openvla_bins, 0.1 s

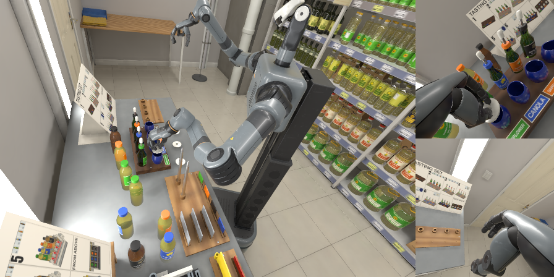R -160 -568 1183, -16 75 64, -96 -27 7, 60, tips 17 9 124, 27 85 125, 6 85 125, -13 40 67. L -242 38 965, -17 74 65, 98 6 20, 5, tips 17 -35 123, 24 -58 124, 6 -56 124, -13 -42 57. Base. Camera 815, 17 -75 -64

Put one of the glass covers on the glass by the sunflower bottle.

128 128 128 128 128 128 159 128 128 128 128 128 128 128 128 128 128 128 128 128 128 128 128 128 128 0 128 128 128 128 128 128 128 128 128 128 128 128 128 128 128
